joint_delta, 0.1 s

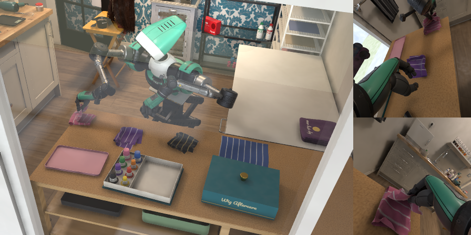R joints 132 15 -113 83 65 -109 119, 657 -145 866, 16 -31 -94, 44 -83 35, 0, tips 12 40 126, 22 51 126, 1 51 127, -10 43 56, -22 42 51. L joints 126 81 -81 126 97 -73 17, 491 227 920, 0 0 -100, -86 51 0, 19, tips 15 -30 124, 23 -63 125, 6 -64 125, -10 -40 66, -21 -39 59. Torso joints 88. Base. Camera 1626 1178 1993, -67 -46 -59, -60 79 7

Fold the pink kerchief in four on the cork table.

R512462455508523503542500t506527490i498487495m504487493r500500500l501499501 L499500500500500501500501t500500500i500499500m500500500r500500500l501500500 B500500500
